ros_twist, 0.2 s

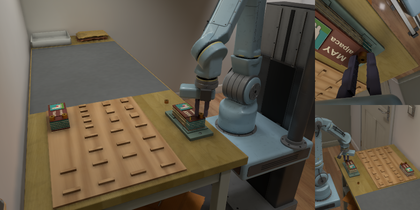R 301 124 847, 1 0 -100, -85 53 -1, 15. Camera 714 749 1247, -34 -83 -45, -92 38 -1

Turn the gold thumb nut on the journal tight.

twist: {linear: {x: 0.010, y: 0.010, z: -0.001}, angular: {x: 0.04, y: -0.01, z: -1.77}}
gripper: {position: 0.000}
